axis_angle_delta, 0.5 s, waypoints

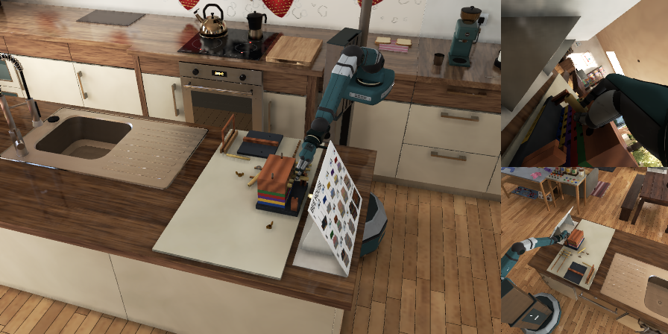R 74 -815 121, -14 -54 -83, 20 -84 51, 4, tips 15 33 124, 16 59 126, 6 45 63. Base. Camera 687 -2129 1227, -43 68 -59, 85 52 -2

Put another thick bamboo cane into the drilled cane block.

position: 0.0 0.0 0.0; rotation: -0.07 0.43 -0.90 0.2; gripper: 1.2; thumb: 0.0 -0.4 0.0; index: -0.1 0.6 0.0; middle: 0.0 0.0 0.3
base: 0.0 0.0 0.0
